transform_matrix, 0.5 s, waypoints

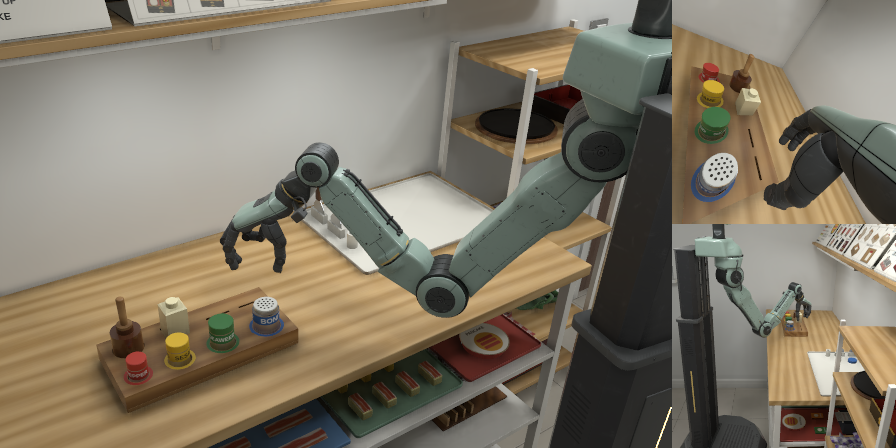R 463 472 145, 1 0 -100, 57 82 1, 70, tips 19 11 149, 31 101 150, 8 101 150, -13 49 79. Base. Camera -670 796 928, 79 -35 -51, -40 -92 2
matrix: -0.822 0.569 0.012 0.463 0.569 0.822 0.002 0.472 -0.009 0.009 -1.000 0.145; gripper: 0.070; thumb: 0.019 0.011 0.149; index: 0.031 0.101 0.150; middle: 0.008 0.101 0.150; ring: -0.013 0.049 0.079
base: 0.000 0.000 0.000

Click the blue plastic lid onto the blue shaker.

matrix: -0.752 0.659 0.007 0.543 0.659 0.752 -0.003 0.383 -0.007 0.003 -1.000 0.156; thumb: 0.020 0.011 0.149; index: 0.031 0.100 0.150
